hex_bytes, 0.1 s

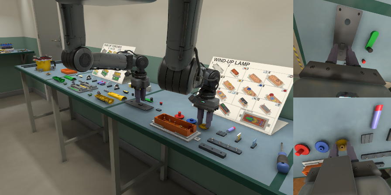R 256 419 839, 0 100 0, 71 0 -70, 29. L -32 400 1084, 0 100 0, 70 0 71, 28. Base. Camera 1245, 0 34 94, 100 0 0

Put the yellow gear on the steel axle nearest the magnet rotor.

800800800800800800FFF800800800800800800B3A800800800
